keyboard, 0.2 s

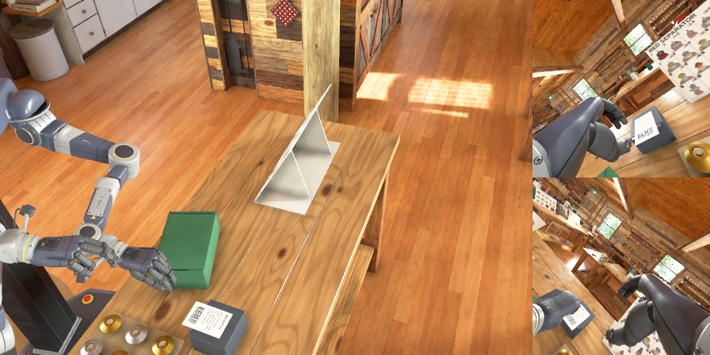R -448 816 659, 50 86 0, 86 -50 -2, 66, tips 15 6 124, 24 87 125, 6 87 125, -10 40 66, -21 39 60. L -354 1005 732, 53 83 -18, -79 56 27, 25, tips 15 -27 124, 24 -67 125, 6 -67 125, -10 -40 66, -21 -39 60. Base. Camera 1169, -6 66 75, 100 9 0

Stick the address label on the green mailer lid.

L> d1 f34 s1 k3 l9 x1
